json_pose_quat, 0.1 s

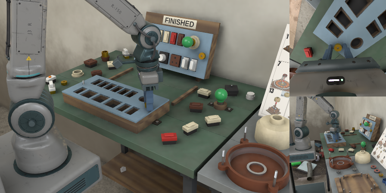R 366 -154 61, 0 0 -100, 67 75 0, 35. Camera -324 -735 565, 67 58 -47, 64 -77 -4
{"arm": {"position": [0.366, -0.154, 0.061], "rotation": [0.000, -0.357, -0.934, 0.000], "gripper": 0.035}}

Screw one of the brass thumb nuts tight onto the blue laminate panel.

{"arm": {"rotation": [0.000, -0.335, -0.942, -0.001]}}
